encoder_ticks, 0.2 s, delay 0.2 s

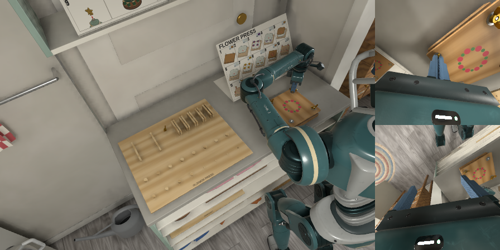R joints 156 51 -111 117 -41 101 -117, 286 -205 321, 0 0 -100, 0 100 0, 110. L joints 90 11 -87 77 -91 93 -54, 499 5 76, 0 0 -100, -86 50 0, 2. Torso joints 344. Base. Camera -301 538 980, 62 0 -79, -15 -98 -12
3818,2631,782,3380,1582,3201,718,110,3072,2177,1056,2927,1014,3104,1430,2,344,0,0,2048

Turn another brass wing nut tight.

3818,2631,782,3379,1582,3201,718,110,3069,2177,1058,2923,1019,3099,797,1,344,0,0,2048
